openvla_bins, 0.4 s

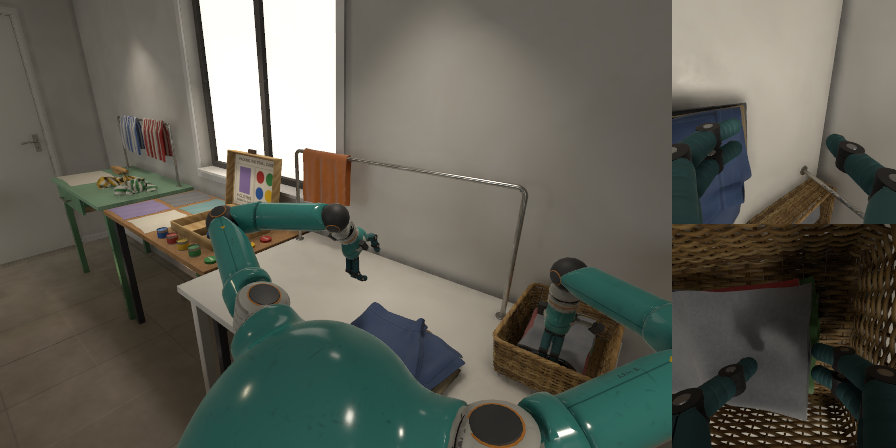R 531 306 897, 14 85 51, -63 47 -61, 50, tips 0 -34 145, 12 33 146, -12 33 146. L 96 111 1073, 42 54 73, 51 -81 31, 79, tips 0 49 146, 12 -48 147, -12 -48 146. Base. Camera 695, 0 -93 -36

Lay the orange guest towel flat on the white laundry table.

124 117 119 123 126 132 102 128 128 128 128 128 128 128 128 128 128 128 128 128 128 128 161 128 128 128 128 128 128 128 128 128 128 128 128
